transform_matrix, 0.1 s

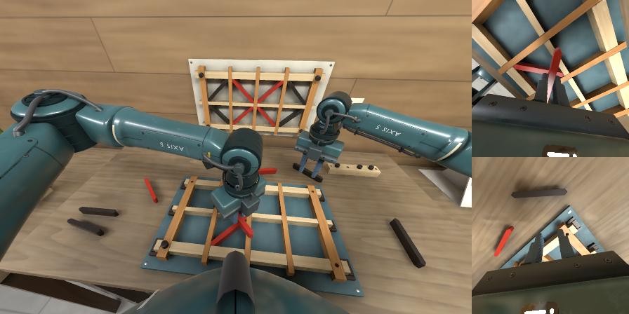R 470 -231 84, 0 -1 -100, -59 -81 1, 29. L 321 -4 75, 3 4 -100, 60 -80 -1, 11. Base. Head 0 40. Camera 114 0 440, 77 0 -64, 0 -100 0
right matrix: 0.806 -0.592 -0.004 0.470 -0.592 -0.806 -0.006 -0.231 0.000 0.007 -1.000 0.084; gripper: 0.029
left matrix: 0.798 0.602 0.031 0.321 0.601 -0.798 0.040 -0.004 0.049 -0.013 -0.999 0.075; gripper: 0.011
base: 0.000 0.000 0.000
head: -0.002 0.698

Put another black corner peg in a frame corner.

right matrix: 0.806 -0.591 -0.001 0.496 -0.591 -0.806 -0.009 -0.280 0.005 0.008 -1.000 0.084
left matrix: 0.787 0.615 0.035 0.304 0.614 -0.788 0.040 -0.053 0.052 -0.010 -0.999 0.074; gripper: 0.000
head: -0.004 0.697
